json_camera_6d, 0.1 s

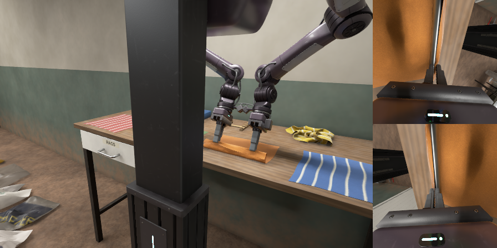R 246 89 805, -26 96 -12, 49 24 84, 2. L 122 65 888, -27 96 -11, -49 -23 -84, 7. Base. Camera 1202, 0 -96 -28
{"right": {"position": [0.246, 0.089, 0.805], "rotation": [-0.829, -0.159, 0.535, 0.495, 0.237, 0.836], "gripper": 0.002}, "left": {"position": [0.122, 0.065, 0.888], "rotation": [0.833, 0.169, -0.527, -0.486, -0.235, -0.842], "gripper": 0.007}, "base": [0.000, 0.000, 0.000]}

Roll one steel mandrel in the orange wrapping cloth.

{"right": {"position": [0.246, 0.088, 0.804], "rotation": [-0.830, -0.158, 0.536, 0.495, 0.237, 0.836], "gripper": 0.010}, "left": {"position": [0.122, 0.065, 0.889], "rotation": [0.832, 0.171, -0.527, -0.485, -0.235, -0.842], "gripper": 0.005}, "base": [0.000, 0.000, 0.000]}
